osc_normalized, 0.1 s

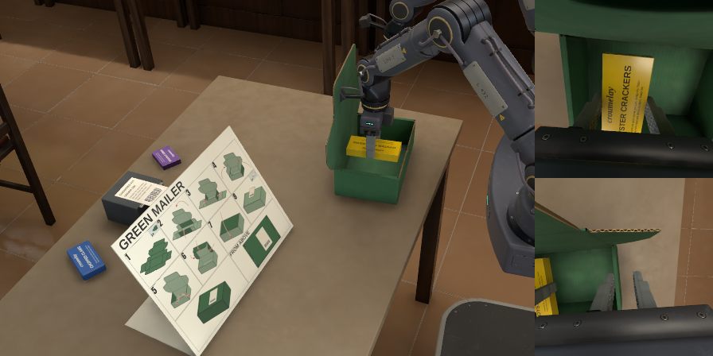R 486 -296 192, 26 -2 -97, 0 -100 2, 26. L 465 -110 109, 0 1 -100, 0 -100 -1, 56. Base. Camera 229 1168 1093, 30 -71 -64, -94 -32 -8

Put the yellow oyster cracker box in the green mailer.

[0.000, 0.000, 0.000, 0.000, 0.000, 0.000, 0.53, 0.002, 0.002, -0.133, 0.000, 0.000, 0.000, 0.15, 0.000, 0.000, 0.000]
